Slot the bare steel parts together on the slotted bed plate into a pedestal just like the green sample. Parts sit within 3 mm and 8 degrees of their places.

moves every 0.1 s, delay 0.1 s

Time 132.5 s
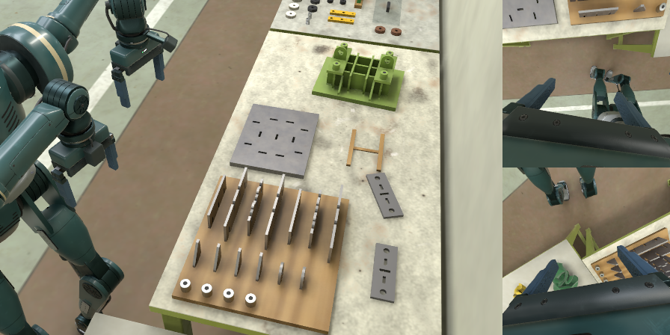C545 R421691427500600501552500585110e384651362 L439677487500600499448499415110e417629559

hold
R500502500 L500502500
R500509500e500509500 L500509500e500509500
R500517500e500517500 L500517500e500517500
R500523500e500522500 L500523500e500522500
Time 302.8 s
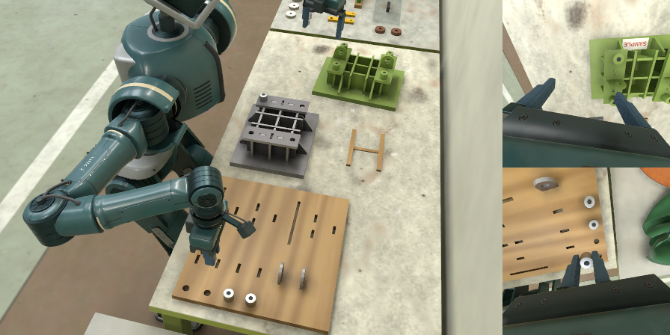C545 R482724409500600499476500403022e408688402 L557714616500600500582500443110e491654650

R522490551
R522496552
R522500552
R523501553e556490494
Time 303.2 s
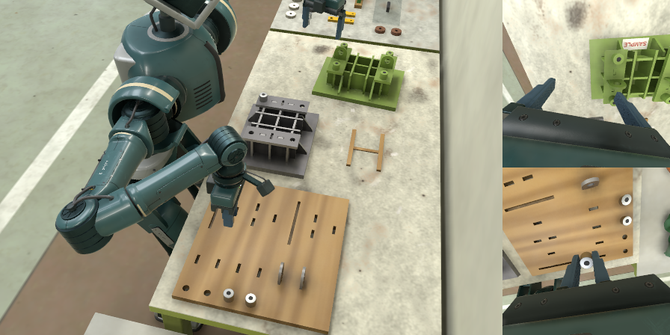C545 R491720431500600499476499403022e425686396 L557714616500600500582500443110e491654650

R523501553e560487498
R523500553
R522501553
R523501552
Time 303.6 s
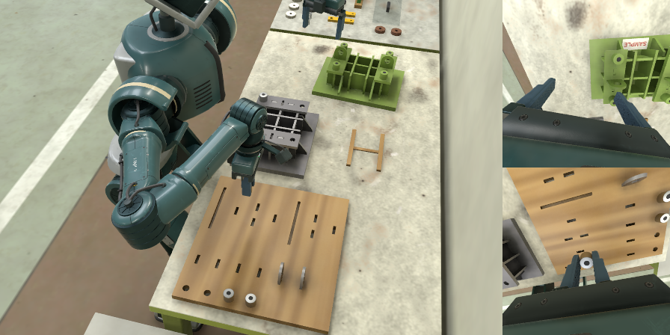C545 R500721451500600499476499403022e452681396 L557714616500600500582500443110e491654650

R523500552
R523500553501500499500
R523501553e555488534
R523501552e551489540
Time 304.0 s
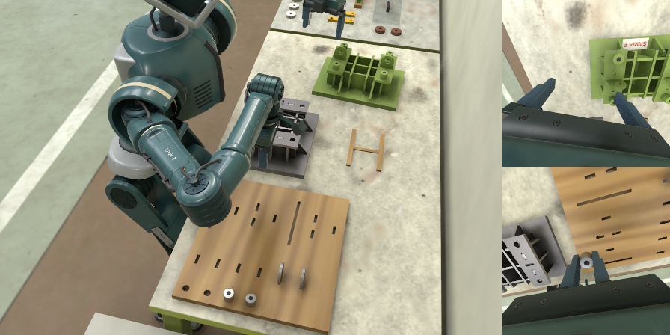C545 R510721477500600500476500403022e480677406 L557714616500600500582500443110e491654650

R523500552
R523500553
R523500552
R523500552
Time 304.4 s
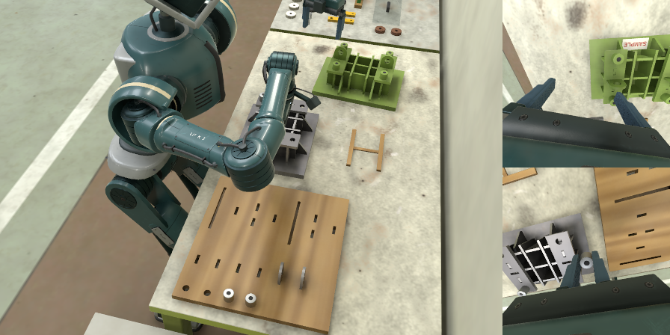C545 R520721500500600500476500403022e501673424 L557714616500600500582500443110e491654650

R523500552
R523501552
R524502552
R524503551
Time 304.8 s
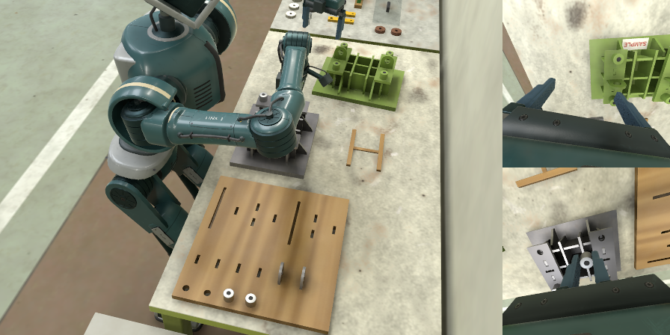C545 R529721522499600500476500403022e513672446 L557714616500600500582500443110e491654650

R522505548
R520507543
R515511531
R510514518
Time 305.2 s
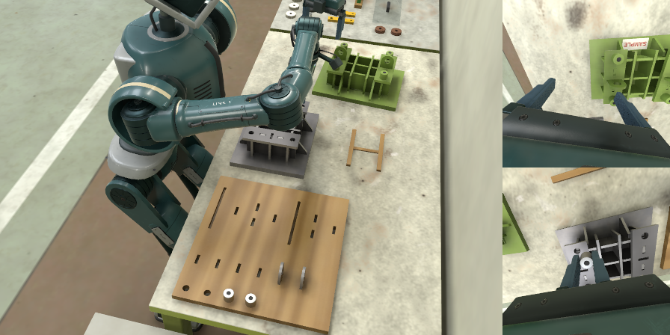C545 R537724542499600500476500403022e518672468 L557714616500600500582500443110e491654650

R506510507
R502505501
hold
hold
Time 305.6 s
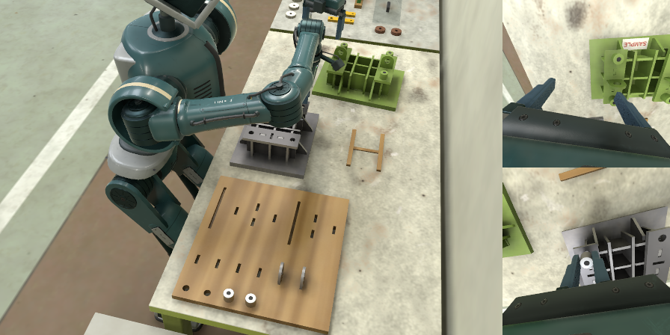C545 R539728545500600500476500403022e518675473 L557714616500600500582500443110e491654650

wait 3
R500501500
R499503501
R498505501
R498505501
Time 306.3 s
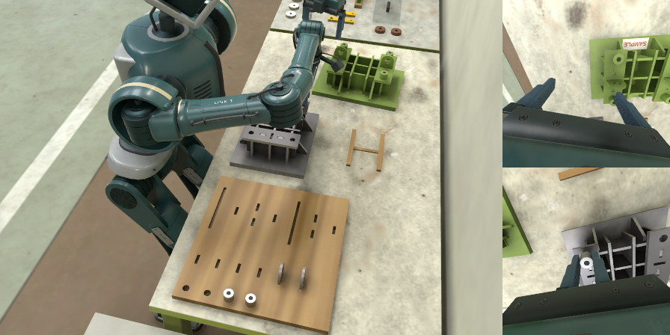C545 R539728545500600500476500403022e518675473 L557714616500600500582500443110e491654650

R499505500
R500505500
R500504500
R500504500
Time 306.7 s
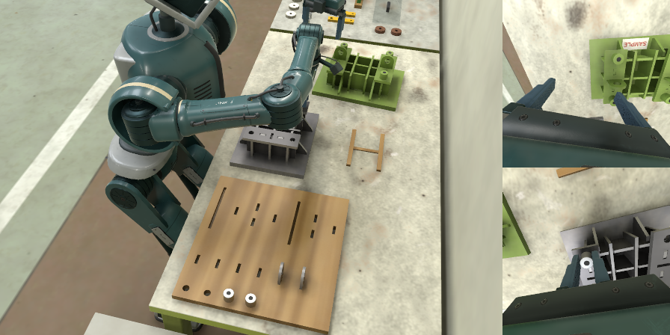C545 R539731545500600500476500403022e518676473 L557714616500600500582500443110e491654650

R500504500
R500503500
hold
R500501500
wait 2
R500501500500500500512
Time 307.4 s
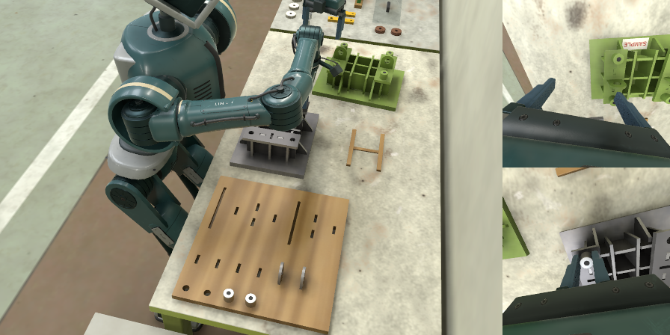C545 R539732545500600500476500403022e518677473 L557714616500600500582500443110e491654650

hold
hold
hold
R500493500500500500506
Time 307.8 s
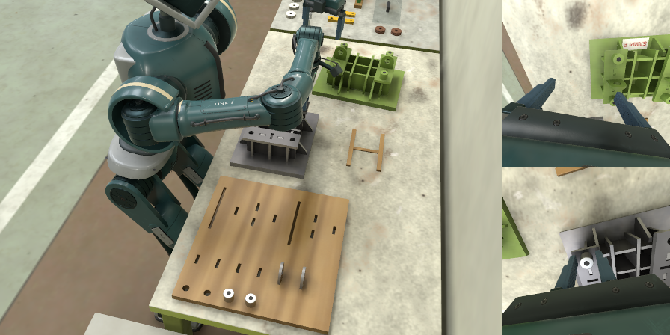C545 R539732545500600500476500403034e518677473 L557714616500600500582500443110e491654650

R500479499
R496472489
R490478470
R485488454
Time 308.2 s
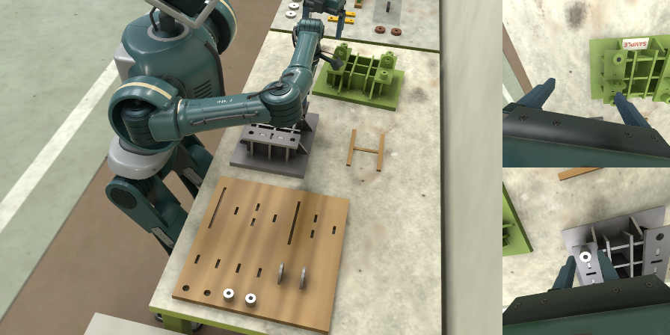C545 R538725544500600500476500403040e518673471 L557714616500600500582500443110e491654650

R484496448
R483501448
R482505448
R482506448
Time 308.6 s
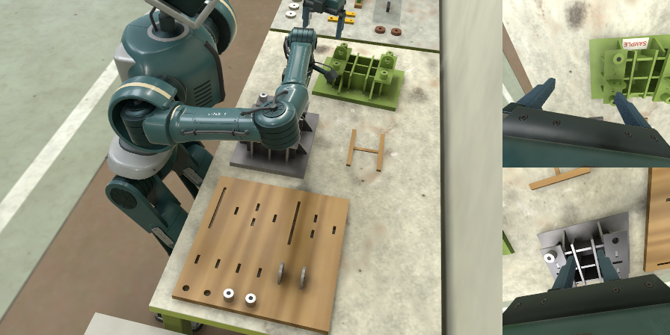C545 R531722523501600501476501403040e514672449 L557714616500600500582500443110e491654650

R482506448
R482506448
R483506448
R483506448
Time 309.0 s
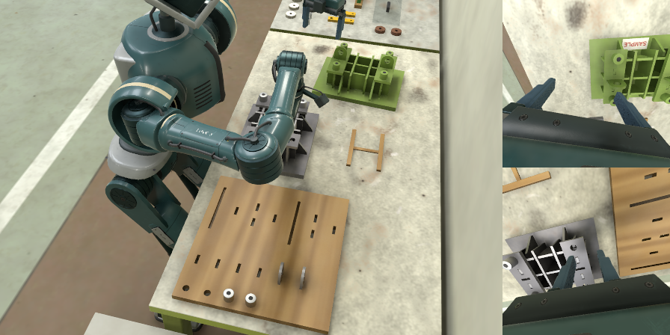C545 R524725500501600501476501403040e504675427 L557714616500600500582500443110e491654650

R482506447
R482506447
R483506448
R483506449e447507470
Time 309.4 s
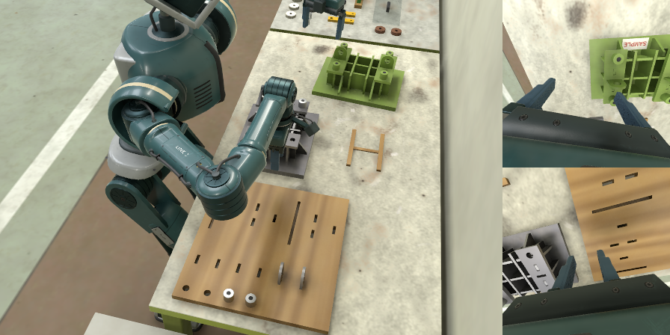C545 R516727477501600501476501403040e485679409 L557714616500600500582500443110e491654650

R483505449e444504475
R483505449
R482505448
R482505448
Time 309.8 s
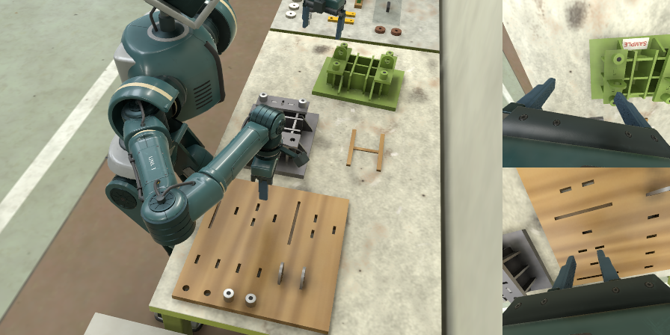C545 R509729455501600501476501403040e461682397 L557714616500600500582500443110e491654650

R483506448
R484506449
R483505449
R483505448
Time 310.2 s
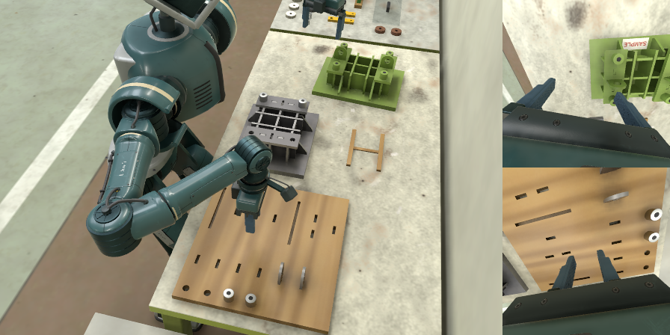C545 R503732435500600501476501403040e437686395 L557714616500600500582500443110e491654650

R483507448
R484508451
R484510454
R487512462
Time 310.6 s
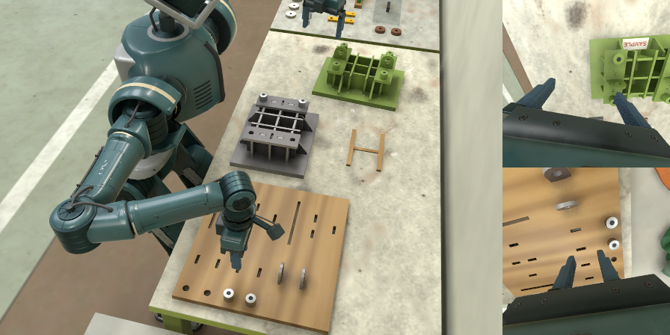C545 R495734413501600501476501403040e420687398 L557714616500600500582500443110e491654650

R492513474
R495511485
R498507494
hold
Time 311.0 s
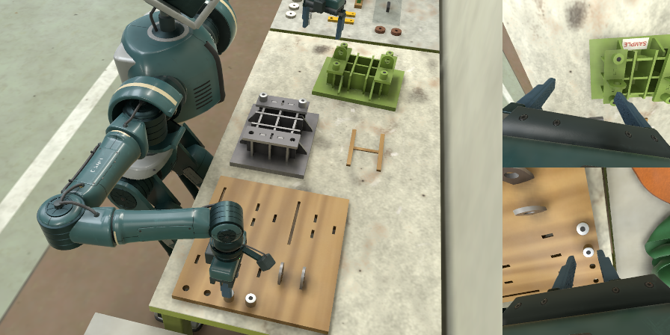C545 R491740398501600501476501403040e415687399 L557714616500600500582500443110e491654650

R501501500
hold
hold
hold
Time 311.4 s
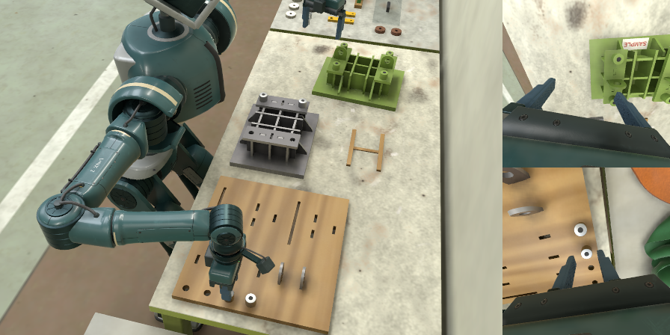C545 R491741397501600500476500403040e415687399 L557714616500600500582500443110e491654650

hold
R500510501
R500520501
R500521500
R500516499
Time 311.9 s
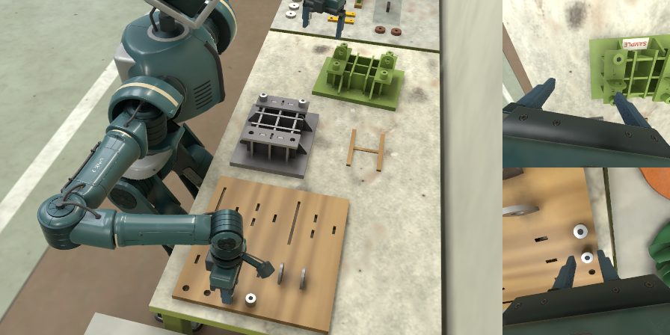C545 R491746398500600500476500403040e415686399 L557714616500600500582500443110e491654650

R500508500
hold
hold
R500500500500500500460
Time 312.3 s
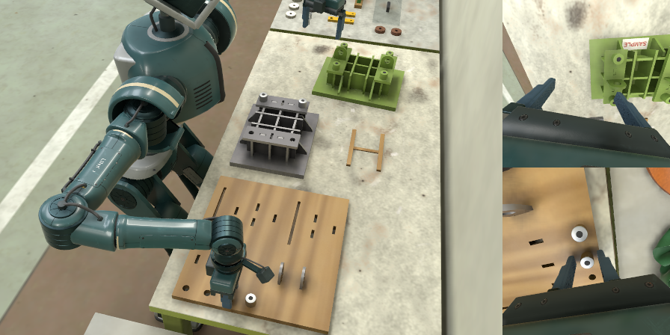C545 R491749398500600500476500403040e415686399 L557714616500600500582500443110e491654650

hold
hold
hold
hold
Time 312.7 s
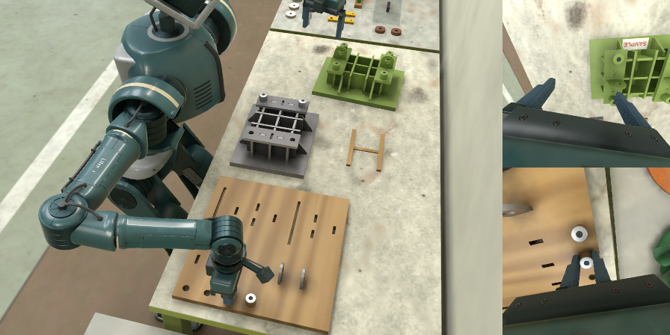C545 R491749398500600500476500403023e415686399 L557714616500600500582500443110e491654650

hold
R500499500
R500491500
R500480500e499504500 Le500499500
R500466501
R501455504
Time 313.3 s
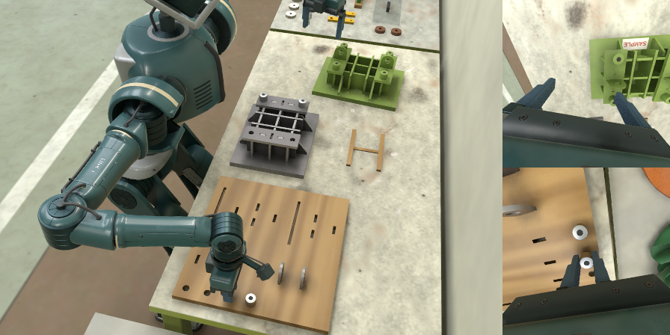C545 R491745398500600500476500403022e415687399 L557714616500600500582500443110e491654650

R502453516
R505458530
R507470542
R507481550
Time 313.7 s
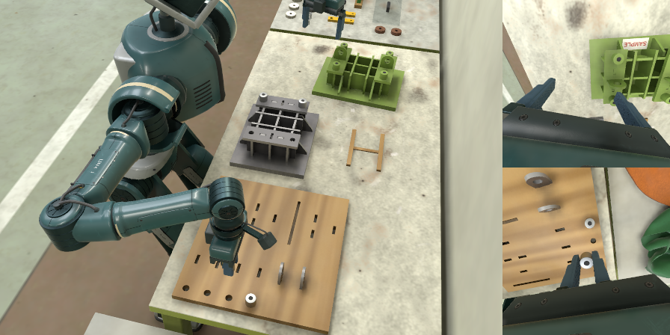C545 R492726405501600500476500403022e418687398 L557714616500600500582500443110e491654650

R507490555
R508496556
R508499556
R507500557
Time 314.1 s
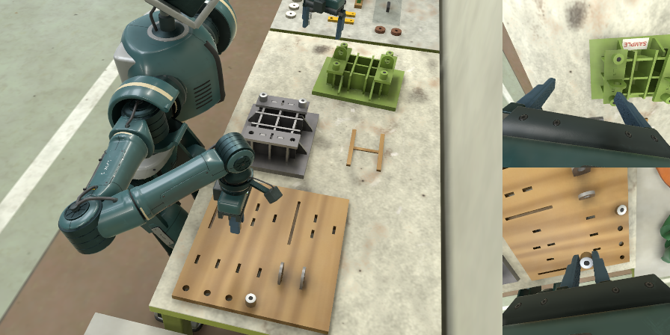C545 R495721427501600499476500403022e429685396 L557714616500600500582500443110e491654650

R507501557e546490498
R507501557e552486502
R506501557
R506501557
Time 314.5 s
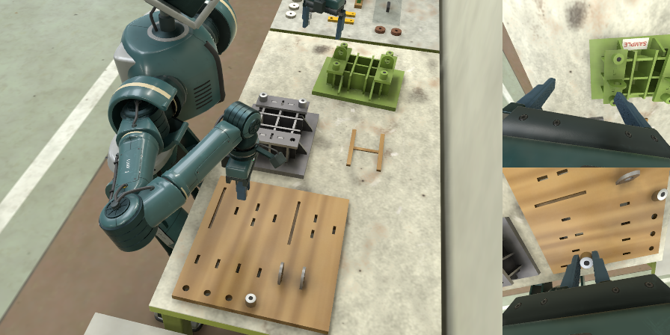C545 R497721451500600499476500403022e449681395 L557714616500600500582500443110e491654650

R506501557
R505500558
R505500558e561484536
R505501557e556483542
